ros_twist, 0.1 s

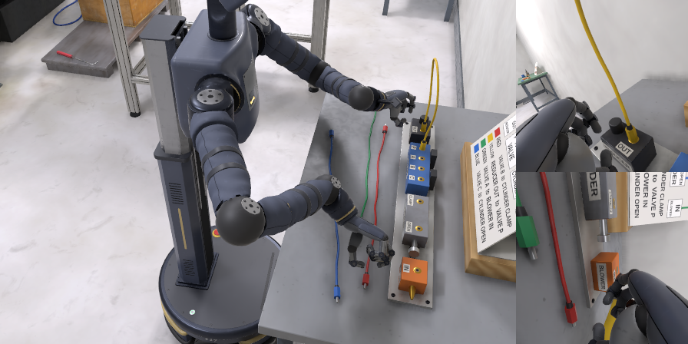R 487 -384 53, 15 -68 -72, 98 21 0, 16, tips 17 25 106, 17 69 108, 6 43 74, -10 40 66, -21 39 59. L 579 192 93, 50 11 -86, -45 -81 -37, 14, tips 19 -26 106, 18 -68 107, 6 -43 70, -10 -41 60, -21 -40 55. Base. Camera 370 -1160 1057, -15 72 -68, 98 19 -1

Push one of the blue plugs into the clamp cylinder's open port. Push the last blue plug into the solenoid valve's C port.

right_twist: {linear: {x: 0.000, y: 0.000, z: 0.000}, angular: {x: 0.00, y: 0.00, z: 0.00}}
right_gripper: {position: 0.016}
right_thumb: {thumb_x: 0.000, thumb_y: 0.000, thumb_z: 0.000}
right_index: {index_x: 0.000, index_y: 0.000, index_z: 0.000}
right_middle: {middle_x: 0.000, middle_y: 0.000, middle_z: 0.000}
right_ring: {ring_x: 0.000, ring_y: 0.000, ring_z: 0.000}
right_little: {little_x: 0.000, little_y: 0.000, little_z: 0.000}
left_twist: {linear: {x: -0.064, y: 0.010, z: 0.008}, angular: {x: 0.38, y: 0.41, z: -0.26}}
left_gripper: {position: 0.015}
left_thumb: {thumb_x: 0.000, thumb_y: 0.000, thumb_z: 0.000}
left_index: {index_x: 0.000, index_y: 0.000, index_z: 0.000}
left_middle: {middle_x: 0.000, middle_y: 0.000, middle_z: 0.000}
left_ring: {ring_x: 0.000, ring_y: 0.000, ring_z: 0.000}
left_little: {little_x: 0.000, little_y: 0.000, little_z: 0.000}
cmd_vel: {linear: {x: 0.000, y: 0.000}, angular: {z: 0.00}}
